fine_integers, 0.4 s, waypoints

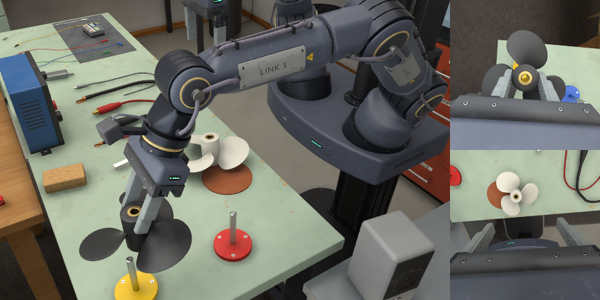R 444 -47 290, 0 0 -100, 0 -100 0, 110. L 723 239 187, 43 0 -90, 0 -100 0, 44. Camera 832 688 657, -40 -68 -62, -86 51 0
44360,-4671,28962,31403,-5,-13,11000,72348,23945,18694,30608,-34,7002,4428

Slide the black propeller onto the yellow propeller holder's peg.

44325,-4671,28974,31408,-6,-14,11000,74727,24066,16829,30597,-13,7153,2988
